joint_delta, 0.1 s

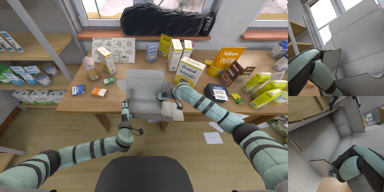R joints 39 36 -42 90 76 -60 -30, 512 -108 814, 32 -6 -95, 18 98 0, 0, tips 11 30 104, 18 38 104, 3 41 103. L joints 23 30 -69 106 -32 -91 145, 436 82 836, 75 -20 -63, -66 -36 -66, 81, tips 6 10 101, 18 -100 97, 2 -92 104. Torso joints 277. Base. Head 0 48. Camera 112 3 1396, 60 0 -80, 0 -100 0

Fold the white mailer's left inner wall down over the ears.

R500495498482509504486500t508536479i496477484m501490495 L492451520477521474483500t508499501i500500500m501503501 B500500500
